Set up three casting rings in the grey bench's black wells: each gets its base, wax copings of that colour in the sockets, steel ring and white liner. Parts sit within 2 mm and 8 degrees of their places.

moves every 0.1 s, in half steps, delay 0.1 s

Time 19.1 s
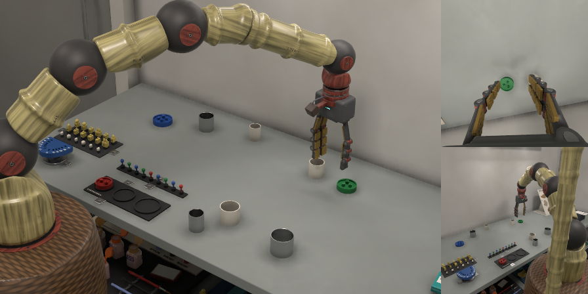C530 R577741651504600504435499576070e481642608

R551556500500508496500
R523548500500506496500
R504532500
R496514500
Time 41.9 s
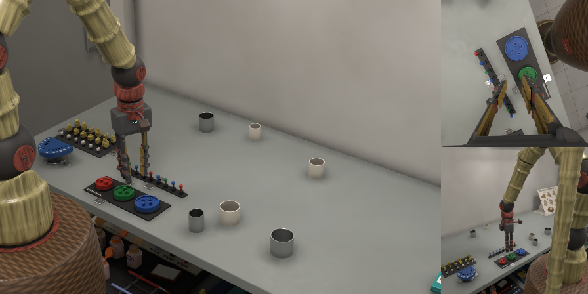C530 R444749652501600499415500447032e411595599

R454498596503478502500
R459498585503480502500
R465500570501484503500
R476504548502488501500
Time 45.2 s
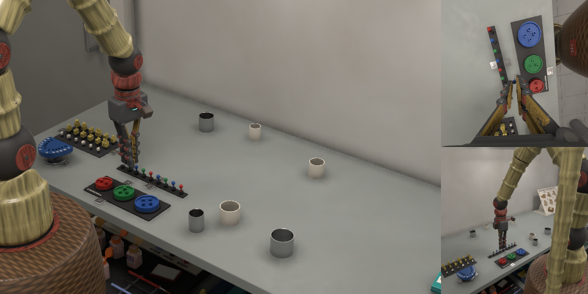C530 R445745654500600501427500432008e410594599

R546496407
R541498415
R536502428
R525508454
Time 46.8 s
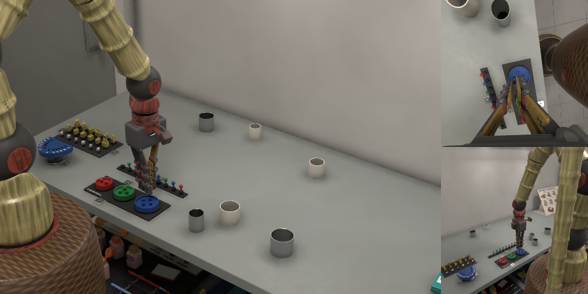C530 R456749633500600500427500432008e414594592

R499508497
R498506499
hold
R501498498500500500504
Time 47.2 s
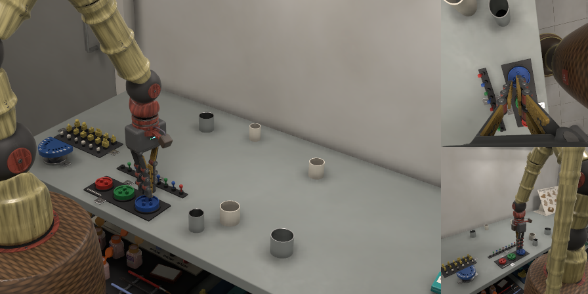C530 R455752633500600500427500432008e415595593

R501498498
hold
hold
hold
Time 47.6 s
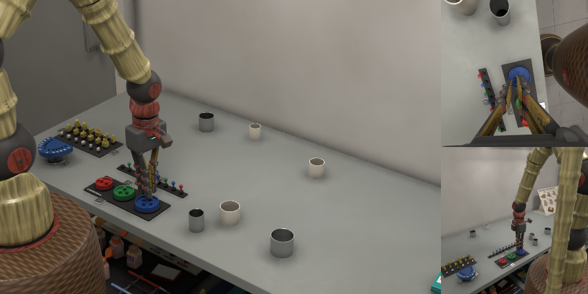C530 R456752633500600500427500432012e415595593

hold
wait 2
R499482497
R497468501500500500505
R490466520
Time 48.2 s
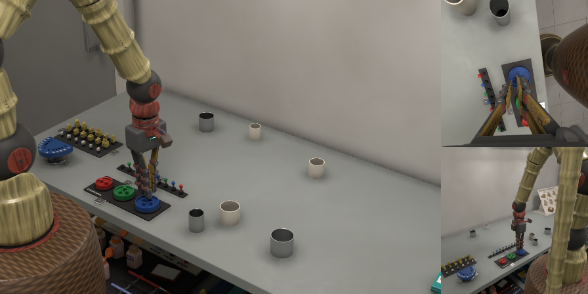C530 R456751633500600500427500432012e414595593

R479476543
R469486568
R464494581
R461498586
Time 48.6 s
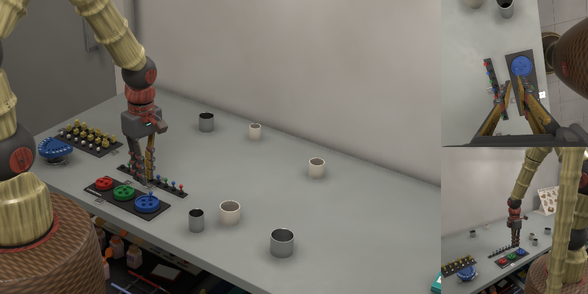C530 R451746644500600499427500432017e411594596

R461498586
R459498585
R461500581
R466506568502498501500
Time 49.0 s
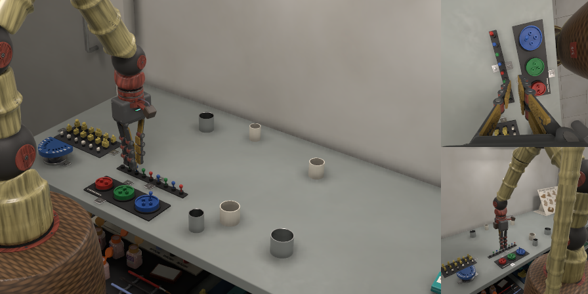C530 R442746663500600499427500432017e410596606

R477516551
R487522530
R496520511
R498510499
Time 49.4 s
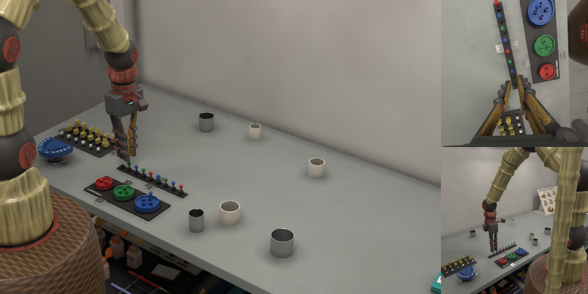C530 R438749673500600499427499431017e410599612

hold
R499498497
hold
hold
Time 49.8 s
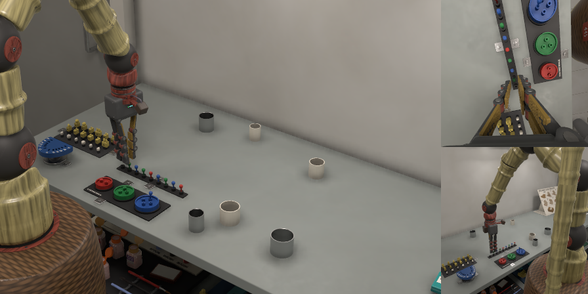C530 R438751673500600499427500431017e410600613

hold
R501504498
R501512498
R501516498
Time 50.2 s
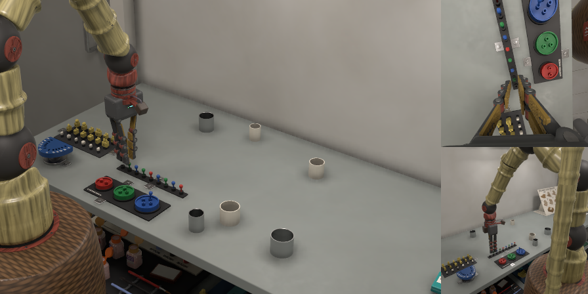C530 R438751673500600499427500431017e411600614

R500514500
hold
R499500497
hold
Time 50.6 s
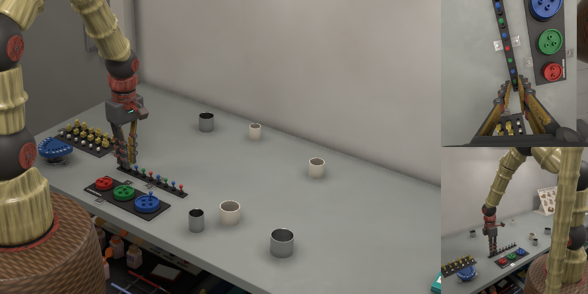C530 R438755673500600499427500431017e412602616

R500498496500500500490
hold
hold
R501496498
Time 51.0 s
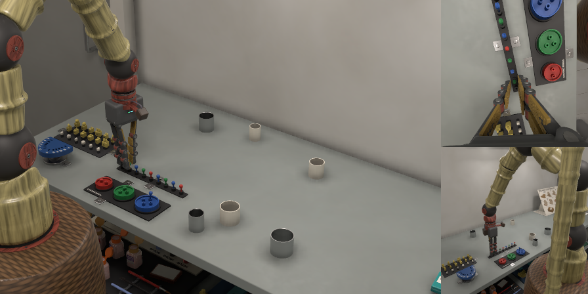C530 R438755673500600499427499431016e412602616

hold
hold
hold
hold
R499476497
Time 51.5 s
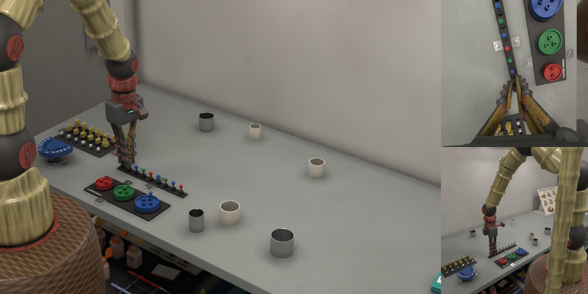C530 R438755673500600499427499431008e412602616

R500456493
R500448472
R500458444
R501474417
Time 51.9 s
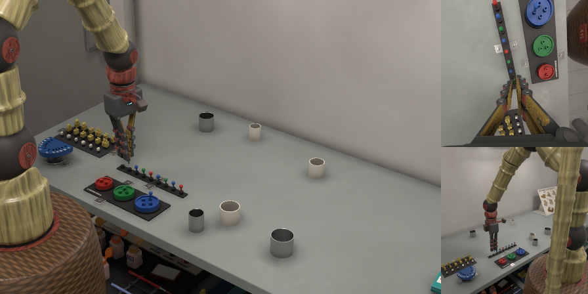C530 R438746668500600500427500431008e409596607

R501488401
R502498403500500500500
R501502419
R501508447
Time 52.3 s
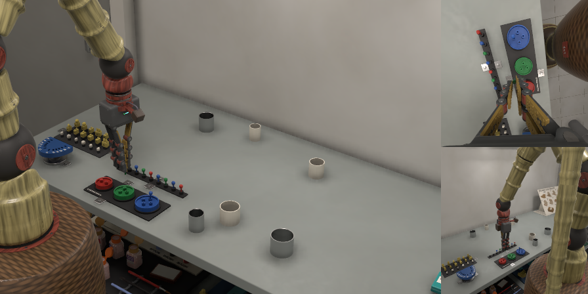C530 R438745649500600501427500431008e406592595

R501512470
R501510487
R500502496
hold
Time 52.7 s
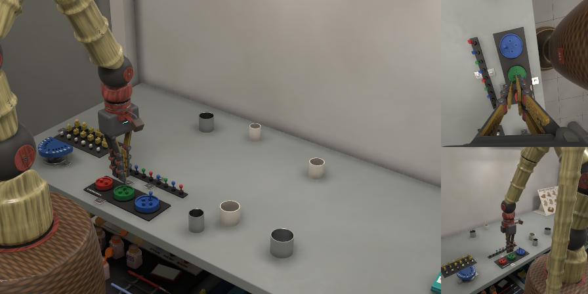C530 R438748645500600500427500431008e406593594

hold
hold
R501500498
R501504498
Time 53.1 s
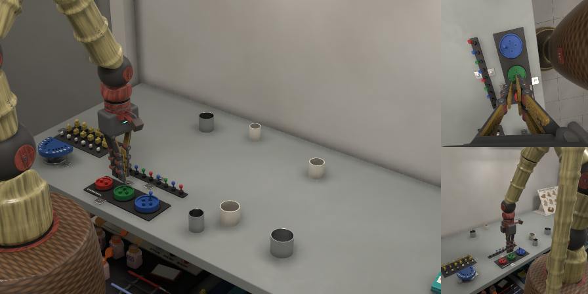C530 R438748645500600500427500431008e406593595

R501506498
R502506497
R500506496
R499508497
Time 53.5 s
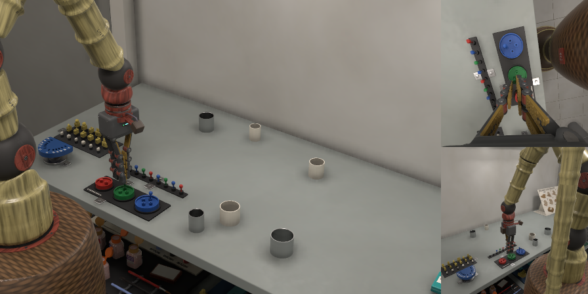C530 R438749645500600500427500431008e407594596

R499508497
R501508498
hold
R499500497500500500504
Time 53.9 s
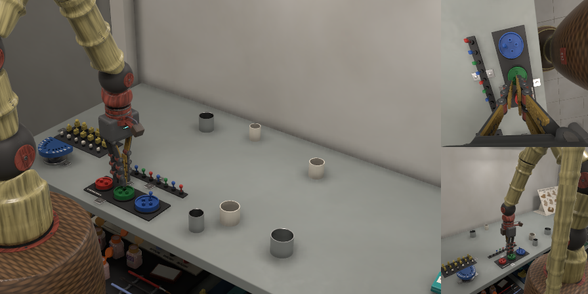C530 R438751646500600500427500431008e408594597

hold
hold
hold
hold
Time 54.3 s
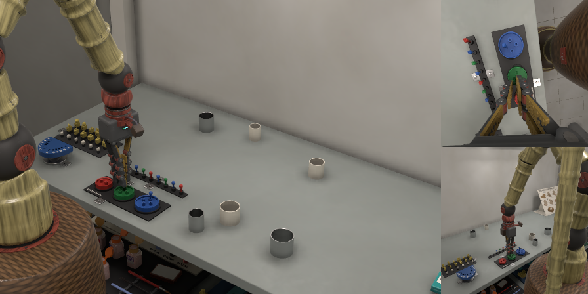C530 R438752646500600500427500431010e408595598

hold
hold
hold
hold
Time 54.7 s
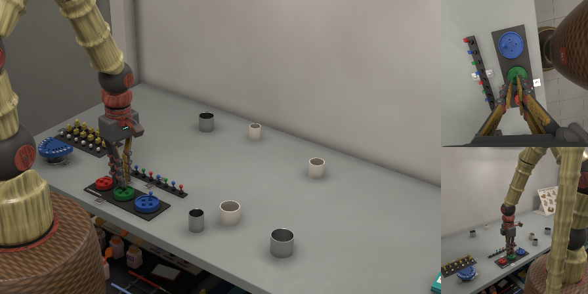C530 R438752646500600500427500431012e408595598

R502482497
R502468501502500501505
R508466521
R516474544
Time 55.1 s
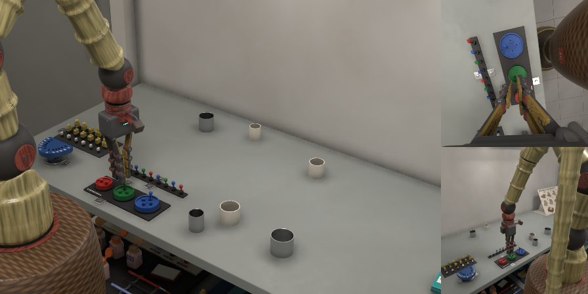C530 R438747647500600500427500431012e407593595

R526486569
R529498580
R525510571
R519516553
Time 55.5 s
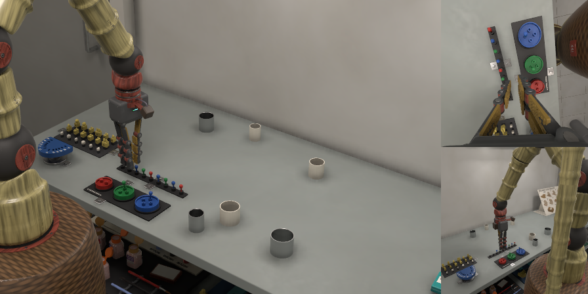C530 R443746661500600500427499431017e410595602

R510520527
R504518509
R501510498
hold
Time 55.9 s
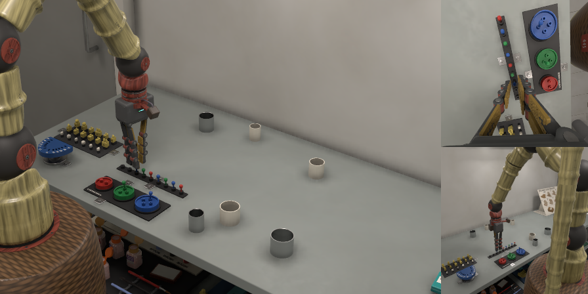C530 R445751667500600500427499431017e413599610

hold
hold
R499506497
R499514497
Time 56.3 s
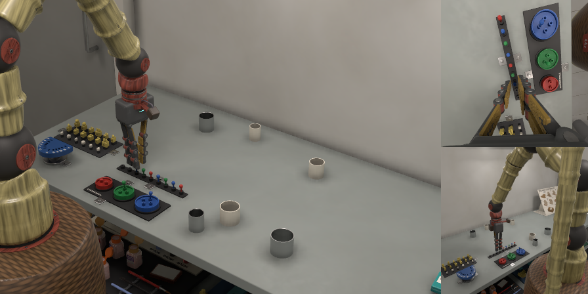C530 R445751667500600500427500431017e414599610

R499516497
R501514498
R499508497
hold
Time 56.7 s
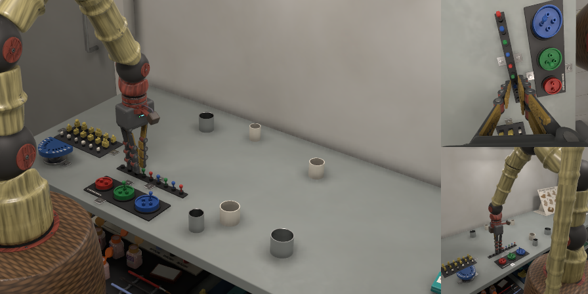C530 R445755667500600500427500431017e415601612

hold
R500496496500500500490
hold
hold
hold
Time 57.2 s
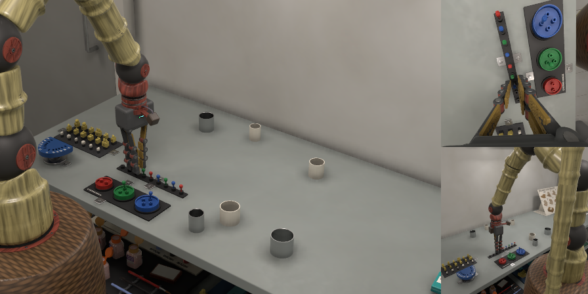C530 R445755667500600500427500431017e415601612

hold
hold
hold
hold
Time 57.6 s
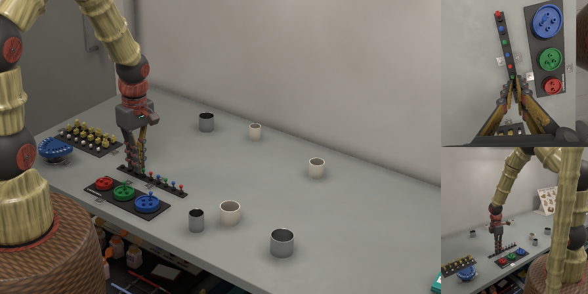C530 R445755667500600500427500431008e415601612

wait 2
R499476497
R501456494
R507442481
R513444459
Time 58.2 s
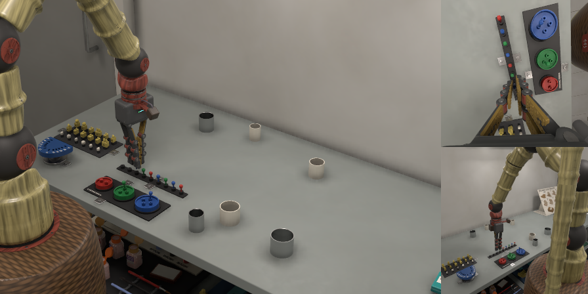C530 R446748665500600500427500431008e412597607

R521460433
R528480414
R530492406
R531496405498502499500
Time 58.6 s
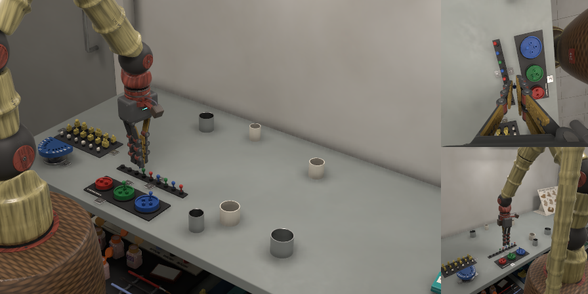C530 R451742649500600501427500431008e411593596

R531498405
R529500408
R524508421
R518518439
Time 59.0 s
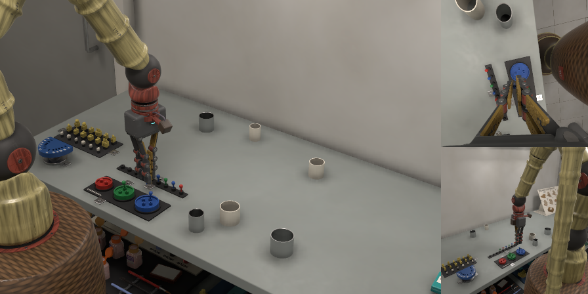C530 R456743631500600501427500432008e410591587

R512522465
R505520484
R500512496
hold
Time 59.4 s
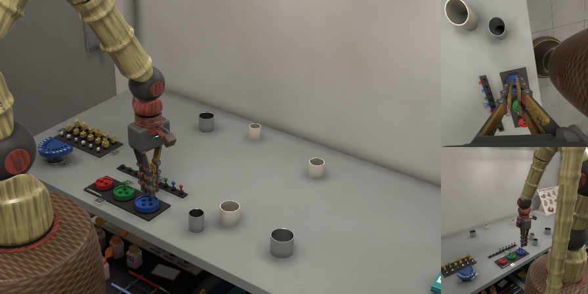C530 R458747626500600500427500432008e413592588

R499498497500500500500
hold
hold
hold
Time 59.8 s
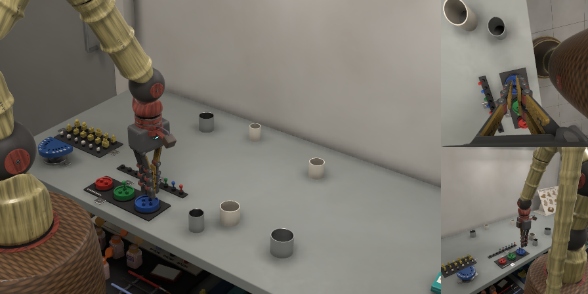C530 R458747626500600500427500432008e413592588

R500502500
R500504500
R499506497
R499506497
R499508497
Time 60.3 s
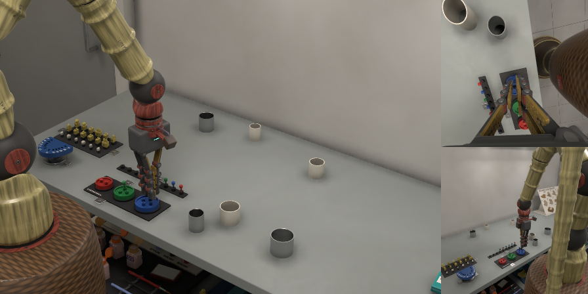C530 R458749626500600500427500432008e414593589

R500508500
R501508498
R499506497
R499504497
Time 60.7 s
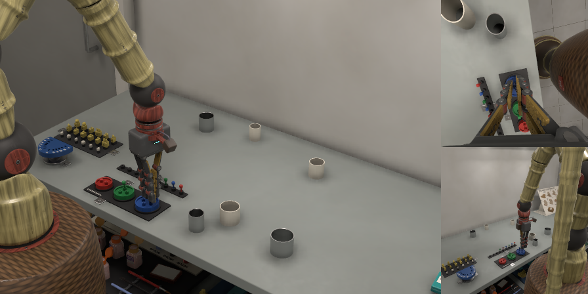C530 R458751626500600500427500432008e415594590

R498500499500500500504
hold
hold
R499498497
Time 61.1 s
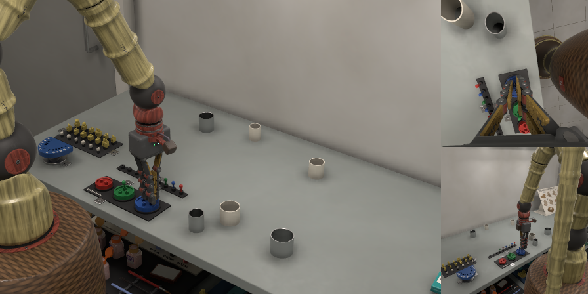C530 R458752627500600500427500432008e416594590

hold
hold
hold
hold
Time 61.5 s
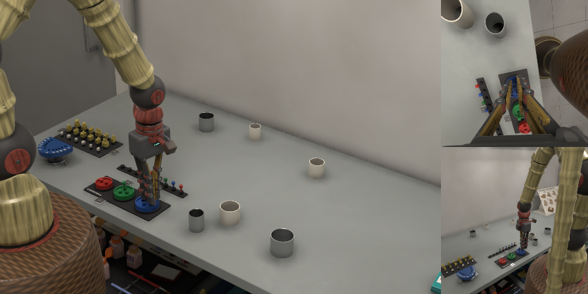C530 R458752626500600500427500432012e416594590

hold
hold
hold
hold
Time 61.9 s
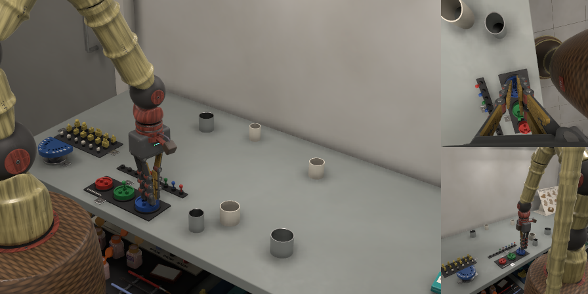C530 R458752626500600500427500432012e416594590

hold
hold
R499482497
R498468503500500500505
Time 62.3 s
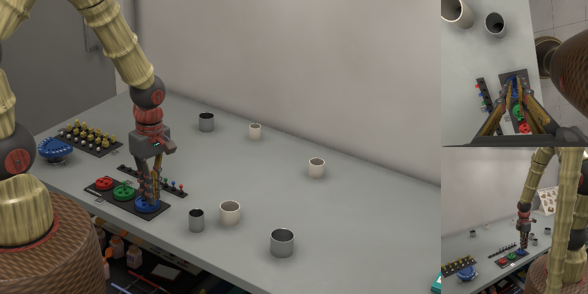C530 R458752626500600500427500432012e415594590

R494464526
R487474553500498500500
R484488579
R482496594
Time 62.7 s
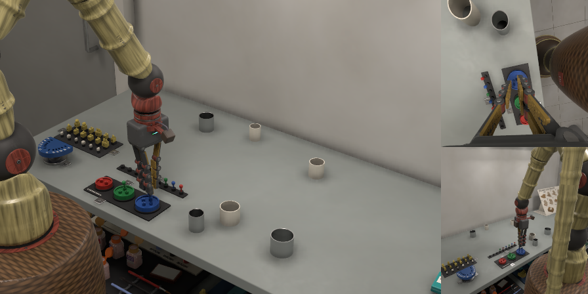C530 R457746634500600500427500432017e413593592

R479498602502498501500
R477498598
R479506583
R484514565503498499500
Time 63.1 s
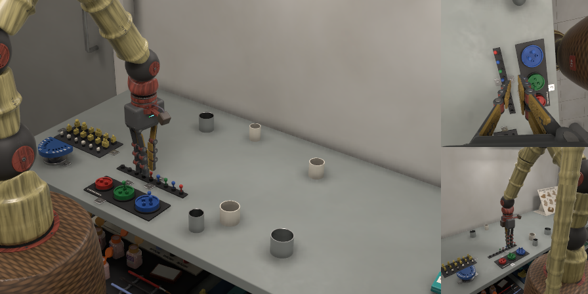C530 R452746655500600499428499431017e414596603

R493520540
R497520517
R500512500502500501500
R500504496
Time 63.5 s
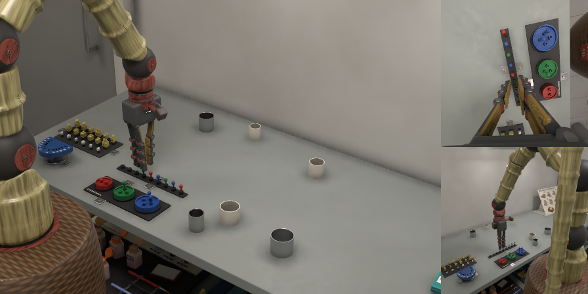C530 R450750663500600499428500430017e415598608

hold
hold
R501504498
R500512500
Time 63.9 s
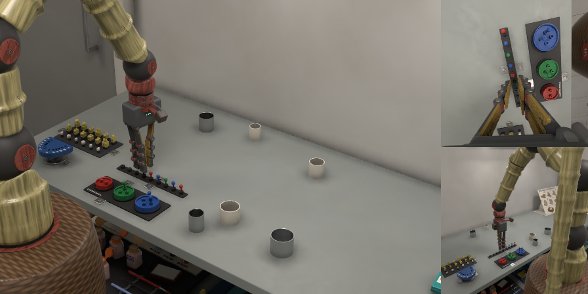C530 R450751663500600500428500430017e416599609

R501516498
R501514498
hold
R499500497
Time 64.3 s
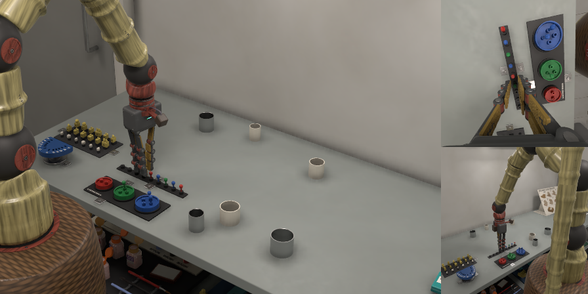C530 R451755663500600500428500430017e417601611

hold
R499498497500500500490
hold
hold
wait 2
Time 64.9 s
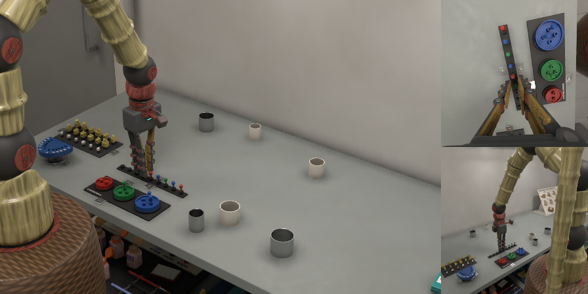C530 R450755663500600500428500430017e417601611

hold
hold
hold
hold
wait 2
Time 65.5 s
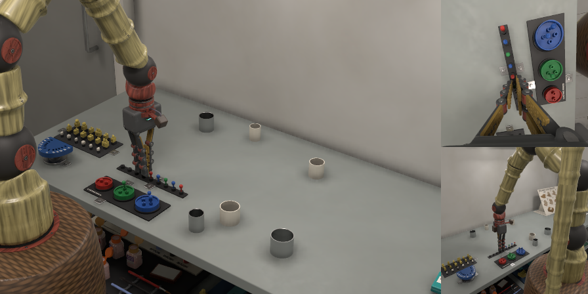C530 R450755663500600500428500430008e417601611

hold
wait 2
R501476498
R500456493
R494448475
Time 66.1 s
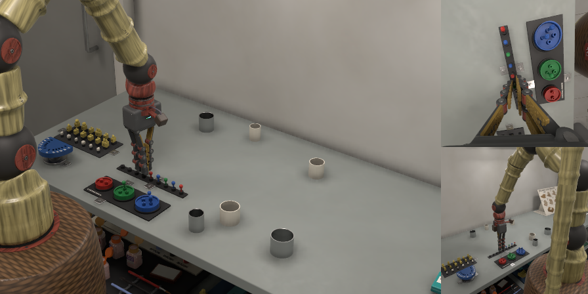C530 R450751663500600500428500430008e415599608

R483458450
R476474427
R470490413
R471498415
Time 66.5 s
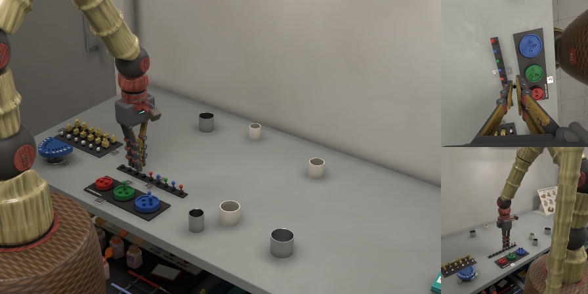C530 R447745652500600500428500430008e411594600

R476502430
R486506457
R493512477
R498508492
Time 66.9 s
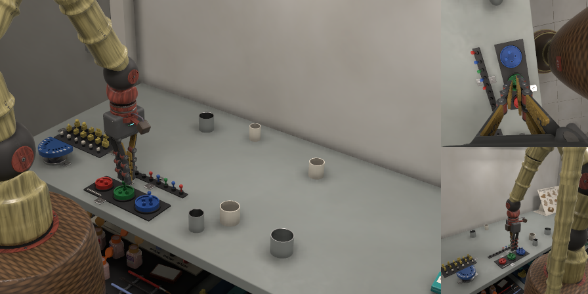C530 R442747639500600500428500430008e407592591

hold
hold
hold
hold
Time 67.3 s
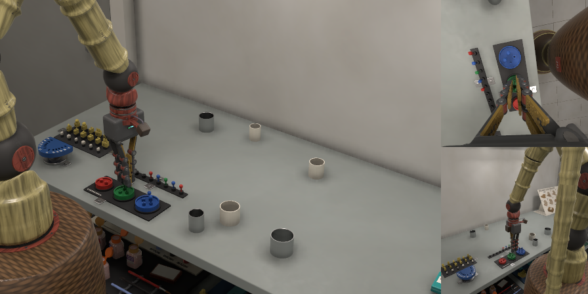C530 R442747639500600500428500430008e407592592

hold
R499502497
R499504497
R500506496
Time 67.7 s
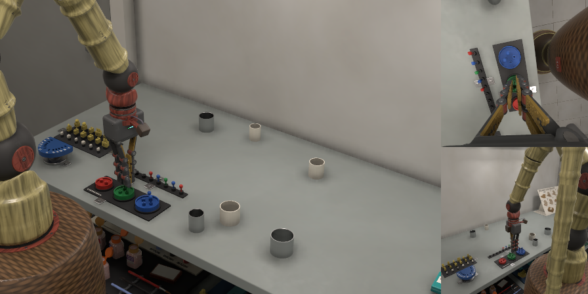C530 R442748639500600500428500430008e407592592

R501506498
R499508497
R501508498
R501508498
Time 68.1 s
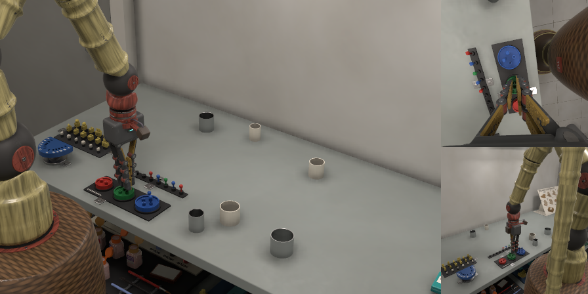C530 R442750639500600500428500430008e408593593

R499508497e506508506
Re503506502
R500500496500500500504
hold
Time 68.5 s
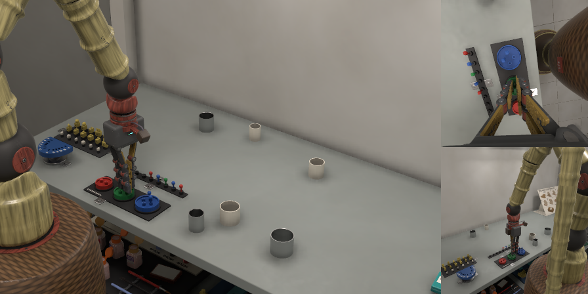C530 R442752639500600500428500430008e409594594

hold
hold
hold
hold
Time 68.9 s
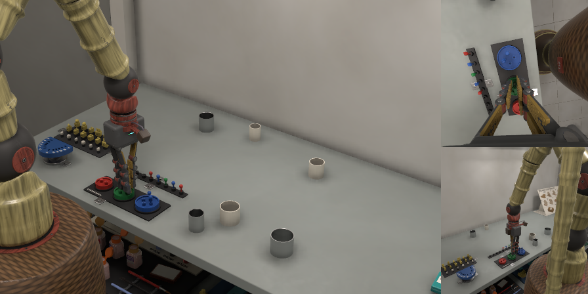C530 R442752639500600500428500430012e409594594

hold
hold
hold
hold
